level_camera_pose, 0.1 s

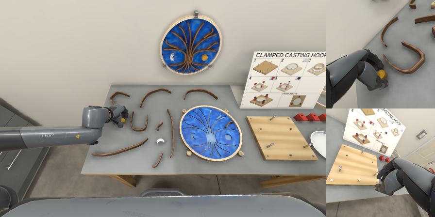R 596 461 136, 0 100 0, 49 0 87, 15, tips 17 31 124, 25 63 124, 6 63 124, -13 41 66. L -211 586 355, -1 100 0, -18 0 -98, 40, tips 17 -18 124, 26 -75 125, 6 -75 124, -13 -41 67. Base. Camera 611, 0 81 59, 100 0 0
R649615284500600500549500587015t500500500i500500500m500500500r500500500 L447646339499600500482500402040t500500500i500500500m500500500r500500500 B500500500

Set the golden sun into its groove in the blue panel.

Rt500499500 L447647339499600500482500402030t500495500i499506500m500505500
